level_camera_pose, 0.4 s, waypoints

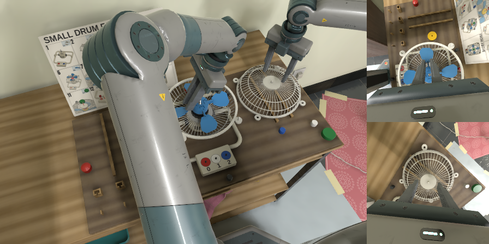R 307 724 630, 0 100 0, 75 0 -66, 64. L 0 686 477, -38 91 -14, -33 1 95, 16. Base. Camera 849, -2 86 51, 100 2 0
R577681408500600500575500434064 L500672369462591486467501595016 B500500500

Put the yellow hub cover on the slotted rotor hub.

R577681407500600500575500434064 L481665368473596490477503597016
